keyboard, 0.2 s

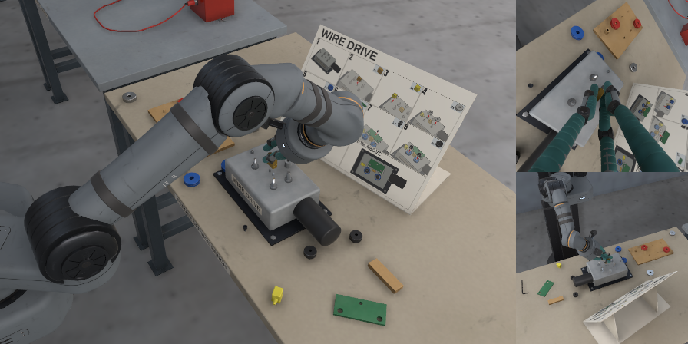R 42 751 825, -36 76 54, -41 -64 65, 15. Base. Camera 877, 1 70 71, 100 -2 0

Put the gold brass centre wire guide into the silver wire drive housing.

> a1 f10 s1 i1 q1 l1 x7
